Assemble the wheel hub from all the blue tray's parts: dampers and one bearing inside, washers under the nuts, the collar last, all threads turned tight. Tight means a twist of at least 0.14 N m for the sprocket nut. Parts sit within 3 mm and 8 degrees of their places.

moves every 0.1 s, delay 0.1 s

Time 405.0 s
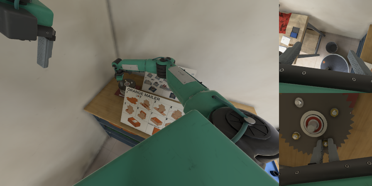C549 R457653407500600500502500400012e536575361 L436527287444580479525540588110e400472233 E470549

R500498499500500500510
R500498499500500500509
hold
hold
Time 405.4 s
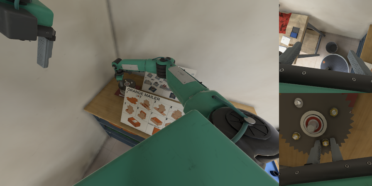C549 R457653407500600500501500400022e536575361 L436527287444580479525540588110e400472233 E470549

hold
R501498498500485500500
R501498498500461500500
R501499498500446500500
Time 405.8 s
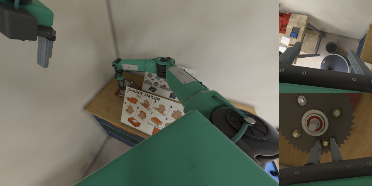C549 R457653407500600499527500404021e536575361 L436527287444580479525540588110e400472233 E470549

R500499498500442500500
R500499499500441500500
R500499499500441500500
R500499498500441500500
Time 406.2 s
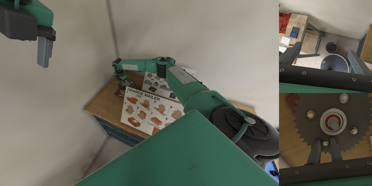C549 R457653407500600499586500449021e536575361 L436527287444580479525540588110e400472233 E470549

R500499498500441500500
R501498499500441500500
R501498499500441500500
R500499499500441500500
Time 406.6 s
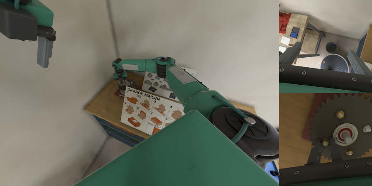C549 R457653407500600500590500543021e536575361 L436527287444580479525540588110e400472233 E470549

R500499498500441500500
R500499498500441500500
R500499499500442500500
R500499499500442500500
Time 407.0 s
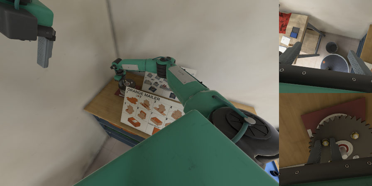C549 R457653407500600500535500594021e536575361 L436527287444580479525540588110e400472233 E470549

R500499499500441500500
R501498499500441500500
R500498498500441500500
R500499498500441499500
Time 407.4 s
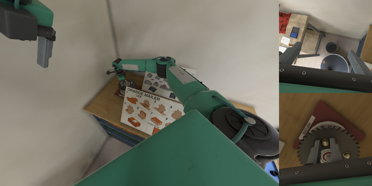C549 R457653407500600500451500587021e536575361 L436527287444580479525540588110e400472233 E470549

R500499498500441499500
R500499499500441500500
R500498499499441500500
R501499498500440500500
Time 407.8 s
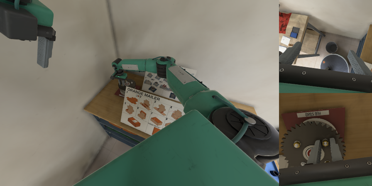C549 R457653407500600500402500519021e536575362 L436527287444580479525540588110e400472233 E470549

R500499498500441500500
R501499499500456499500
R500498499500479499500
R500498499500495500500
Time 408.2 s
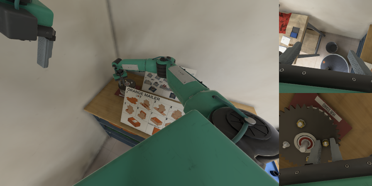C549 R457653407500600500414500450021e536575361 L436527287444580479525540588110e400472233 E470549

hold
R500499498500501500488
R500499498
hold
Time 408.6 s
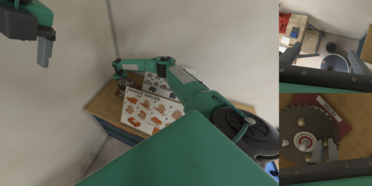C549 R457653407500600500414500449012e536575361 L436527287444580479525540588110e400472233 E470549

R500499498500500500496
R500499498500500500496
R500499498500515500500e496499499
R500499498500538500500
R500499498501554500500
R500499498501558500500
